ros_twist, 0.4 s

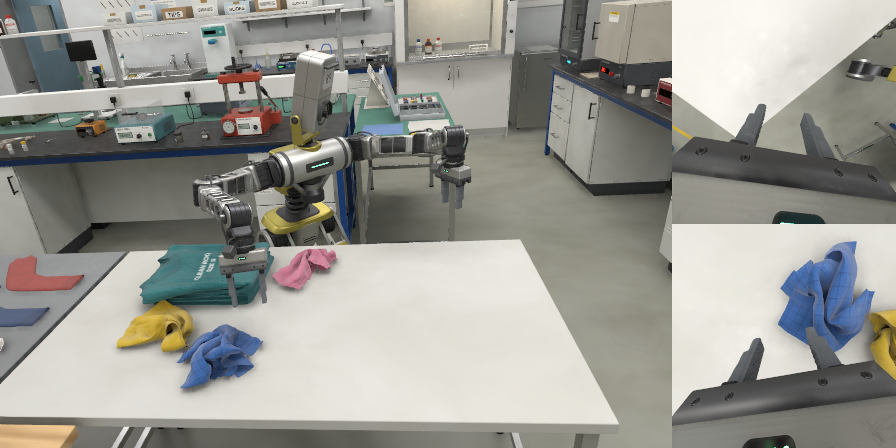R 570 -528 921, 30 -16 -94, -48 -88 0, 60. L 574 178 963, 0 -1 -100, -99 10 0, 50. Base. Camera 1534 -889 1571, -76 50 -42, 58 81 -8

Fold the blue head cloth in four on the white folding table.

right_twist: {linear: {x: 0.019, y: -0.029, z: -0.100}, angular: {x: 0.02, y: 0.04, z: -0.04}}
right_gripper: {position: 0.045}
left_twist: {linear: {x: 0.000, y: 0.000, z: 0.000}, angular: {x: 0.00, y: 0.00, z: 0.00}}
left_gripper: {position: 0.050}
cmd_vel: {linear: {x: 0.000, y: 0.000}, angular: {z: 0.000}}
